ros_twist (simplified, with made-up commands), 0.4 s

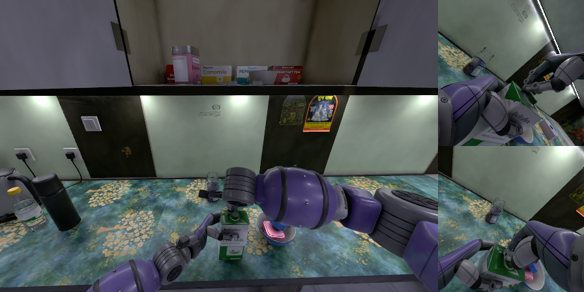R 511 -58 1011, 1 0 -100, 98 -20 1, 0, tips 26 48 118, 23 55 123, 6 60 124, -10 43 56. L 508 -61 953, 6 -99 -14, -100 -6 0, 54, tips 14 -9 124, 21 -78 125, 5 -79 125, -12 -80 122. Camera 150 -2 1411, 92 -2 -40, -3 -100 0

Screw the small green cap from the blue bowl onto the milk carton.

right_twist: {linear: {x: 0.001, y: 0.000, z: 0.001}, angular: {x: -0.02, y: -0.01, z: -0.03}}
right_gripper: {position: 0.000}
right_thumb: {thumb_x: -0.028, thumb_y: -0.084, thumb_z: 0.045}
right_index: {index_x: 0.007, index_y: 0.035, index_z: 0.017}
right_middle: {middle_x: 0.004, middle_y: 0.042, middle_z: 0.027}
right_ring: {ring_x: 0.000, ring_y: -0.007, ring_z: 0.017}
left_twist: {linear: {x: 0.000, y: 0.000, z: 0.000}, angular: {x: 0.00, y: 0.00, z: 0.00}}
left_gripper: {position: 0.039}
left_thumb: {thumb_x: 0.000, thumb_y: 0.000, thumb_z: 0.000}
left_index: {index_x: 0.003, index_y: -0.005, index_z: 0.001}
left_middle: {middle_x: -0.002, middle_y: -0.005, middle_z: 0.003}
left_ring: {ring_x: 0.000, ring_y: 0.000, ring_z: 0.000}
